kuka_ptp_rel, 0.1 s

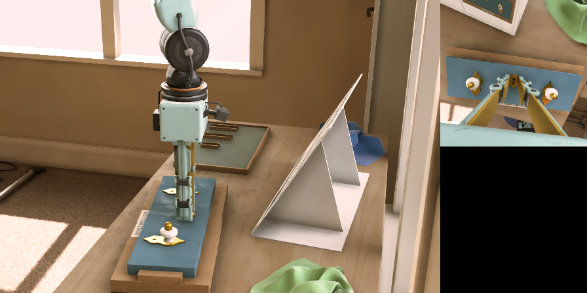R joints -8 39 128 0 13 18, 622 81 74, 0 0 -100, -19 -98 0, 25. Torso joints 155. Base. Camera 558 -1182 705, 10 92 -37, 99 -10 1

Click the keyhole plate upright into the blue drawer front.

GRIP(44.5)
